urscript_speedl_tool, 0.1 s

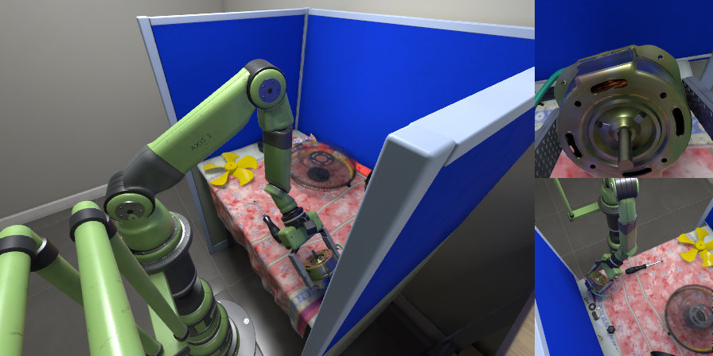R 143 556 292, 49 65 -58, -77 0 -64, 100. Camera 645, 0 65 76, 100 0 0

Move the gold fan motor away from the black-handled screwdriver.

speedl(in_tool([0.002, 0.067, 0.081, -0.24, -0.12, 0.15]), a=5)
rq_move(34)
